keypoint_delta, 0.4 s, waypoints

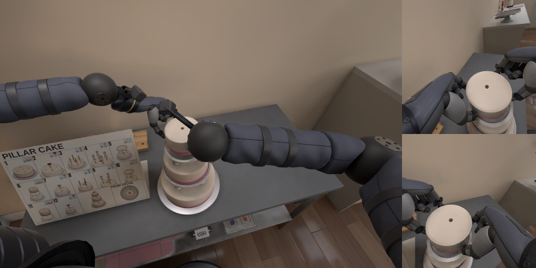R -13 421 339, -35 91 22, 52 0 85, 31, tips 12 16 124, 13 80 125, 6 44 70, -10 40 63, -22 39 57. L -97 419 390, 34 92 -20, -51 0 -86, 31, tips 11 -16 124, 13 -80 125, 6 -44 71, -10 -40 63, -21 -40 56. Base. Head 15 49. Camera 745, 0 75 66, 100 0 0

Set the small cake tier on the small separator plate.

R499511499508499512492499486t505503500i502497500m500500501r500500500l500500500 L504513495510500513495499487t505497500i502504500m500500500r500500501l500500500 B500500500 E498500
